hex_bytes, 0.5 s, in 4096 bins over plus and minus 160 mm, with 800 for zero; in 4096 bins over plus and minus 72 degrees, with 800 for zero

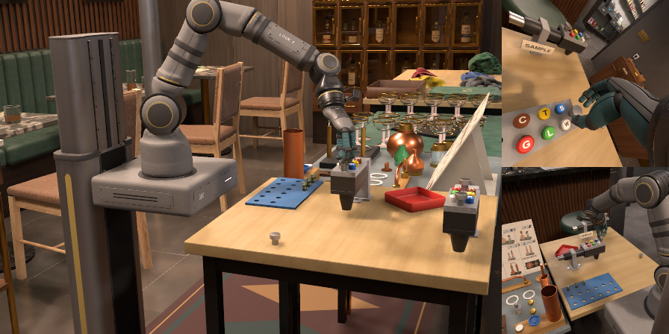R 203 343 1382, -1 100 0, 20 0 -98, 26, tips 13 20 105, 20 58 105, 5 58 105. Base. Camera 488, -1 25 97, 100 3 0

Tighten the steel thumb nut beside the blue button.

7F57EC80680B7F92E9AE8800800800800800800800800800800800800
